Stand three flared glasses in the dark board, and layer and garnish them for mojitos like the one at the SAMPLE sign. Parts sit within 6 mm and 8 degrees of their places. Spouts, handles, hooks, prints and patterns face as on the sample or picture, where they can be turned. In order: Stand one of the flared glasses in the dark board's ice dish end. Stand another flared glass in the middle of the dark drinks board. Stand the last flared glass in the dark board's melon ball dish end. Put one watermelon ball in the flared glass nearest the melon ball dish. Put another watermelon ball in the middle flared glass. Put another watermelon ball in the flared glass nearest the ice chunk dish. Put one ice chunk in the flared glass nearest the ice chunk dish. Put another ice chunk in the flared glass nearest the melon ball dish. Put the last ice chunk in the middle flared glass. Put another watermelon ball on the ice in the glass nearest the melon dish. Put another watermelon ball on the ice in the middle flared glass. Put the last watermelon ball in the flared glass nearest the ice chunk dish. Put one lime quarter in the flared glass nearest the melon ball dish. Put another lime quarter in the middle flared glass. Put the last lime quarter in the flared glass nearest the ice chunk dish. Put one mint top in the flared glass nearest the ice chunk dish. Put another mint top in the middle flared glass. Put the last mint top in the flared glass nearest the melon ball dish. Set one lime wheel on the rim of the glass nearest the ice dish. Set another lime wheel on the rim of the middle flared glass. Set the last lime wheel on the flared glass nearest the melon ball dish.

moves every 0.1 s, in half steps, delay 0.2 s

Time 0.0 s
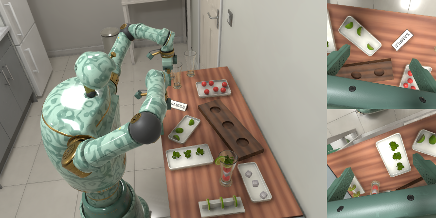C540 R488704469500600500501500600110e482642398 L493702551499600500501500600110e442659601

hold
B501502501
B505506503
B510512507
B515518510
R503500504 L503502504 B519523513
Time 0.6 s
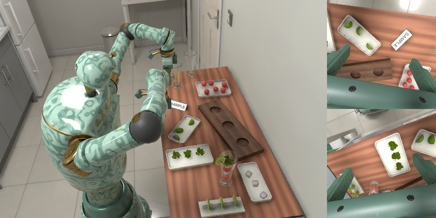C540 R488704471500600500501500600110e483642399 L494702553499600500500500600110e442659602

B522527515
B524530517
B525531517
B525531517
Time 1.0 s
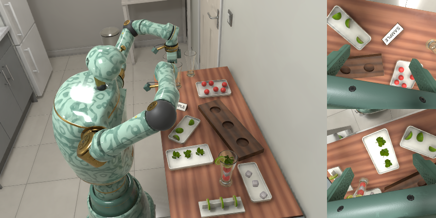C540 R497704485500600500497500600110e493642411 L499702567499600500496500600110e445659612

B524529516
B522526515
B519522513
B514517510
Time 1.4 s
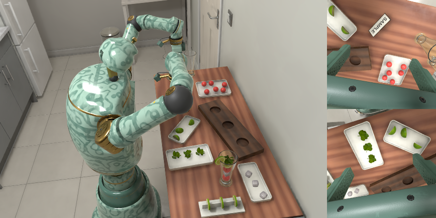C540 R507704503500600500492500600110e506642429 L505702585499600499491500600110e449659627

B509511506
B504505502
hold
hold
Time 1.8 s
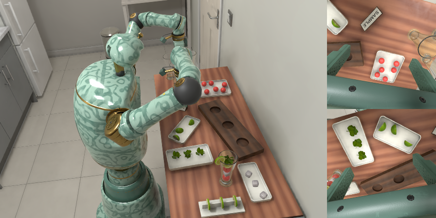C540 R511704512500600500489500599110e513642440 L507702594499600499489501599110e450659636

hold
hold
R507498476500490500500 L505502524500510502500
R517496452500476502500 L509506545501522504500e498528511
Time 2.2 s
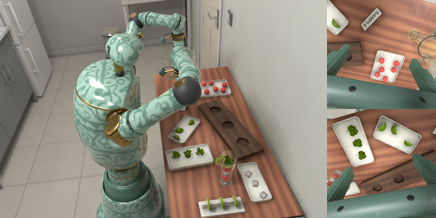C540 R511704512500600500489500599110e514642440 L507702594499600500489500599110e450659636

R520494439500458502500 L511508555501540506500e502536512
R522496438498442502500 L512508559502556510500e506526507
R520496441496434503500 L510508557502562512500e507514503
R519496443496432503500 L509506555504564511500e508508500
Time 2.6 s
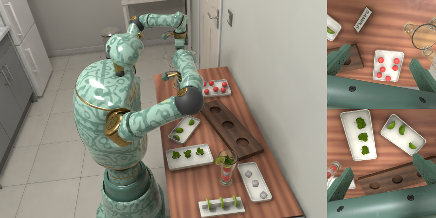C540 R515703502499600500468499595110e515645431 L509704603496600500510500599110e450663638

R519496445496432503500 L511506555506564509500e506506501
R519498443496432503500 L512508557508564509500e510508500
R519498443494432501500 L512508557510564508500e508508500
R519498443494432501500 L512508557510564508500
